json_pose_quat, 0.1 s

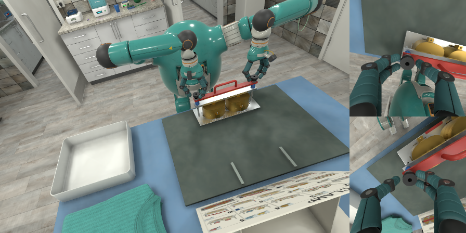R 399 -14 167, 3 2 -100, 31 95 2, 32, tips 0 -25 145, 12 24 146, -12 24 147. L 352 255 166, 0 -2 -100, 36 -93 2, 32, tips 0 25 146, 12 -24 146, -12 -23 147. Base. Camera 1050 -49 686, -71 -8 -70, 6 98 -18
{"right": {"position": [0.399, -0.014, 0.167], "rotation": [0.012, 0.158, 0.987, 0.010], "gripper": 0.032, "thumb": [0.000, -0.025, 0.145], "index": [0.012, 0.024, 0.146], "middle": [-0.012, 0.024, 0.147]}, "left": {"position": [0.352, 0.255, 0.166], "rotation": [0.011, 0.983, 0.181, -0.003], "gripper": 0.032, "thumb": [0.000, 0.025, 0.146], "index": [0.012, -0.024, 0.146], "middle": [-0.012, -0.023, 0.147]}, "base": [0.000, 0.000, 0.000]}

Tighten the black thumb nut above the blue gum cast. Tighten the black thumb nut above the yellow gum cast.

{"right": {"position": [0.401, -0.014, 0.167], "rotation": [0.009, -0.085, 0.996, 0.012], "thumb": [0.000, -0.025, 0.146]}, "left": {"position": [0.352, 0.256, 0.166], "rotation": [0.006, 0.912, 0.409, -0.004], "gripper": 0.031, "middle": [-0.012, -0.024, 0.147]}}
